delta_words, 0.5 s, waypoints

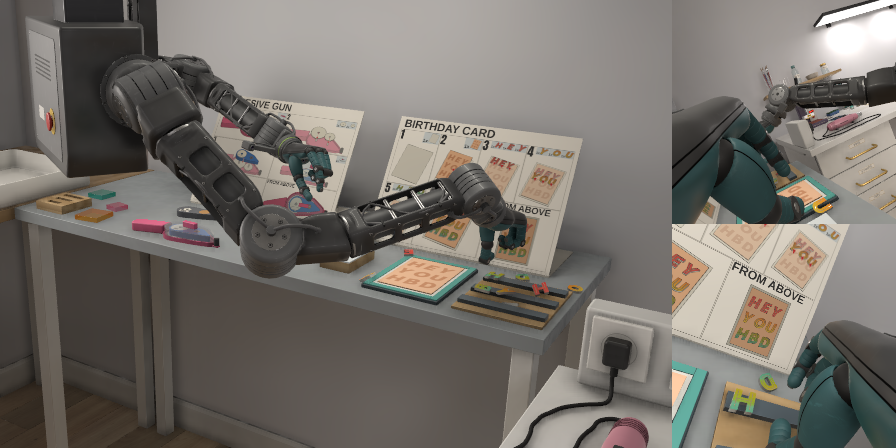R 324 500 1440, 10 96 25, 70 -25 67, 19, tips 16 23 106, 17 71 107, 6 44 74, -10 40 66. L -33 433 1630, 25 74 -63, -58 64 51, 12, tips 15 -28 125, 15 -66 126, 6 -44 74, -10 -40 66. Base. Camera 1435, 1 30 96, 100 -3 0

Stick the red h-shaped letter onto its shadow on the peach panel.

R right 53 down 32 near 16 tipaway 2 cw 33 tipleft 7 open 1t500499500i500500501m499500500r500500500 L right 0 close 1t500500500i500500500m500500500r500500500
